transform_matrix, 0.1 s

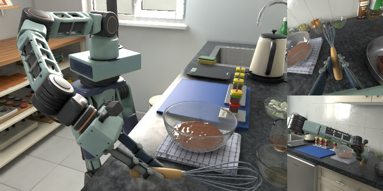R 653 -303 51, 60 49 -63, 63 -78 0, 23. Base. Camera 966 -628 442, -67 62 -41, 68 73 0
matrix: 0.489 0.631 0.602 0.653 0.394 -0.776 0.493 -0.303 0.778 -0.004 -0.629 0.051; gripper: 0.023
base: 0.000 0.000 0.000

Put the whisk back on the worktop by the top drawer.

matrix: 0.469 0.624 0.625 0.654 0.375 -0.781 0.499 -0.303 0.800 0.000 -0.600 0.028; gripper: 0.020
